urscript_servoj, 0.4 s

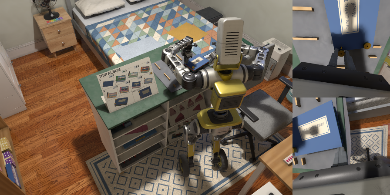R joints 76 41 -86 93 -101 65 24, 517 -131 875, 21 28 -94, 48 -86 -15, 0. L joints 89 18 -97 70 92 -82 151, 531 86 899, 0 0 -100, -99 -16 0, 20. Torso joints 400. Base. Camera -1004 632 2245, 66 -8 -75, -16 -99 -3
servoj([1.3223, 0.7158, -1.4952, 1.6220, -1.7590, 1.1344, 0.4207]) # right
rq_move(255) # right
servoj([1.5505, 0.3208, -1.6995, 1.2226, 1.5989, -1.4371, 2.6319]) # left
rq_move(209) # left
set_torso([0.400])
set_base([0.000, 0.000, 0.0000])

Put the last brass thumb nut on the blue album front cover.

servoj([1.5367, 0.2922, -1.6992, 1.1901, 1.5895, -1.4272, 2.6104]) # left
rq_move(223) # left
set_base([0.000, 0.000, 0.0004])
